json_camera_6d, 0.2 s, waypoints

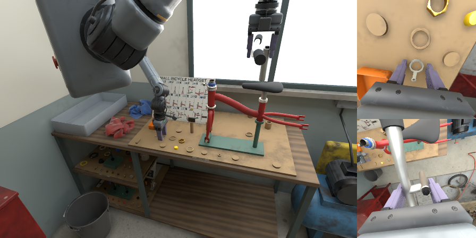R 282 -226 673, 6 86 50, 94 11 -31, 61. L -99 101 1176, 6 86 50, -33 49 -81, 50. Base. Camera 698, -6 -86 -50
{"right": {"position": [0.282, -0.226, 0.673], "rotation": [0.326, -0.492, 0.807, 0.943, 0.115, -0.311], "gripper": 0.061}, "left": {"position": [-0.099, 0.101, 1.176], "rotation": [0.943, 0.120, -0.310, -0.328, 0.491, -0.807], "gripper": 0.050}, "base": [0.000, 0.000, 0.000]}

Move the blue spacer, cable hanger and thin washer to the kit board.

{"right": {"position": [0.282, -0.228, 0.672], "rotation": [0.324, -0.492, 0.808, 0.944, 0.115, -0.309], "gripper": 0.051}, "left": {"position": [-0.098, 0.091, 1.170], "rotation": [0.943, 0.120, -0.310, -0.328, 0.491, -0.807], "gripper": 0.050}, "base": [0.000, 0.000, 0.000]}
